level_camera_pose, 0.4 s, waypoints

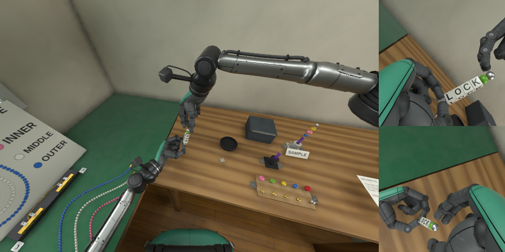R -3 325 312, 3 90 -43, -39 41 82, 30, tips 15 24 125, 23 68 126, 7 69 125, -10 40 66, -22 39 60. L -13 423 305, 97 0 26, 26 -1 -97, 0, tips 18 -36 106, 19 -55 108, 7 -44 67, -10 -42 59, -22 -41 54. Base. Head 0 38. Camera 1281, 0 72 69, 100 0 0
R499581328503590457461541582030t500500500i500500500m500500500r500500500l500500500 L497606326597500526526499403000t500500500i500500500m500500500r500500500l500500500 B500500500 E500500

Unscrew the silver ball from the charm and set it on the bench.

R500582328468586459536551578029t500499500 L497606326597501525525500403000t500496498i500502499l501500499
